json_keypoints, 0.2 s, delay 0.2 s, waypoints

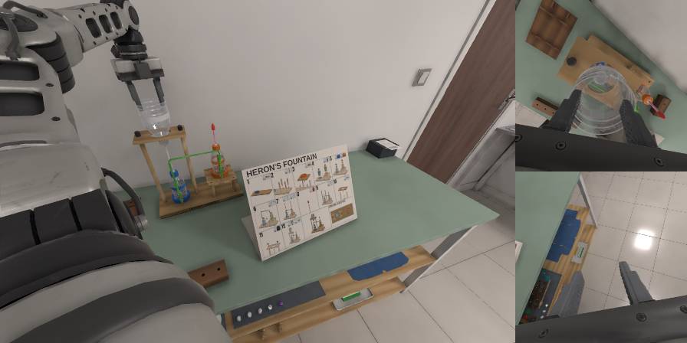R 430 -321 379, 57 1 -82, 1 -100 0, 50. L 281 704 421, 2 2 -100, 100 -3 2, 55. Base. Head 45 36. Camera 101 60 581, 58 57 -58, 71 -71 0
{"right": {"points": [361.2, -321.7, 477.3, 429.9, -285.9, 379.1, 430.3, -356.2, 378.9]}, "left": {"points": [278.3, 700.8, 540.9, 318.3, 702.3, 421.7, 243.2, 704.8, 420.3]}, "base": [0.0, 0.0, 0.000], "head": [0.785, 0.623]}

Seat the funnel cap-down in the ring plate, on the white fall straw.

{"right": {"points": [361.7, -320.7, 477.7, 430.2, -284.9, 379.5, 430.4, -355.1, 379.1]}, "left": {"points": [275.0, 695.0, 546.2, 317.7, 699.3, 427.6, 240.1, 701.9, 425.2]}, "head": [0.781, 0.623]}
